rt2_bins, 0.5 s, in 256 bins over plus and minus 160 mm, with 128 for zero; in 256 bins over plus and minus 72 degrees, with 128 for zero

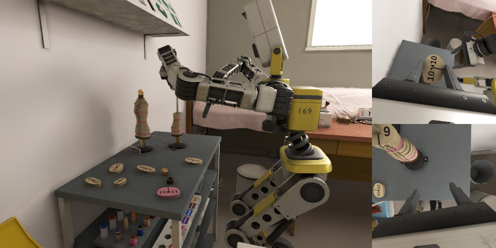R 374 -169 162, 34 6 -94, 17 -98 0, 75. L 495 -62 317, 0 -71 -70, -100 1 0, 50. Base. Camera 128 1033 391, 27 -93 -23, -96 -28 0

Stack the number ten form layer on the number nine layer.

0 128 128 128 128 128 128 80 127 125 119 128 128 128 144 128 128 128
